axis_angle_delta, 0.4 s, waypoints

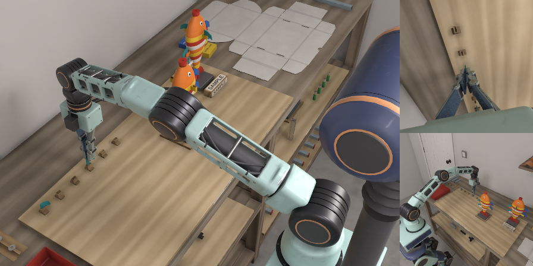R 707 -11 71, 0 3 -100, -100 -1 0, 2. Base. Camera -89 658 1121, 38 -61 -70, -85 -53 0

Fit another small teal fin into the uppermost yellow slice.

position: -0.7 -1.8 4.5; rotation: -0.01 -0.03 1.00 5.7; gripper: 0.0
base: 0.0 0.0 0.0
